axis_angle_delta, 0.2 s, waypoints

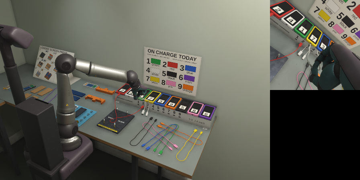R 476 -202 1028, 1 0 -100, 100 5 1, 0, tips 19 40 107, 19 50 108, 6 45 63, -10 43 56, -22 42 51. Base. Camera -621 -797 1802, 76 42 -49, 49 -87 0

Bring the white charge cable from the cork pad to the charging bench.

position: -4.1 -0.1 -3.8; rotation: -0.11 0.99 0.03 0.2; thumb: 0.3 2.2 -1.7; index: 0.6 -2.0 -1.7; ring: 0.0 0.0 0.0; little: 0.1 -0.1 0.1
